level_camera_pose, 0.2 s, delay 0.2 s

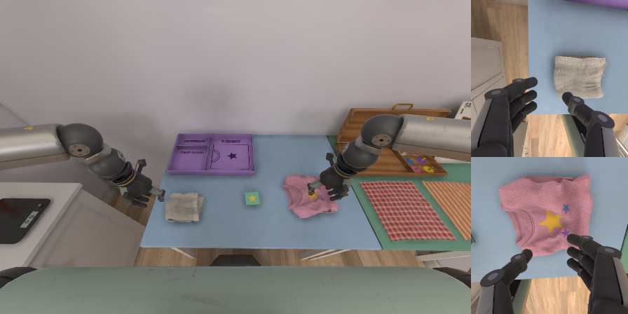R 328 554 265, 0 100 0, 100 1 -1, 56, tips 0 -37 145, 23 36 146, 0 37 146, -23 37 146. L -308 558 240, 9 100 0, 100 -9 0, 41, tips 0 30 145, 23 -28 147, 0 -28 146, -23 -28 146. Base. Head 0 52. Camera 1444, 0 79 62, 100 0 0
R582639316500600500600501499056t500500500i500500500m500500500r500500500 L423639310509600500600491500041t500500500i500500500m500500500r500500500 B500500500 E500500

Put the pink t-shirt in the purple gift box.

R582639316499600500600501499056 L418639306509600500600491500040 B516481499
